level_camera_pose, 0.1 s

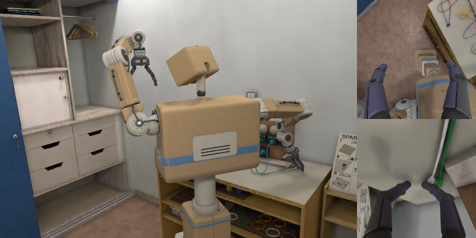R 703 717 1580, 46 88 8, -17 0 99, 22, tips 0 -20 146, 0 19 147. L -196 152 1431, -4 99 15, 95 0 30, 126, tips 0 75 146, 0 -74 147. Base. Camera 741, -1 23 97, 100 5 0
R676679645546588508483500599022t500500500i500500500 L451538608496599515595500530126t500500500i500500500 B500500500

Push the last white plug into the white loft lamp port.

Ri500500501 L451538608496599515595499530126
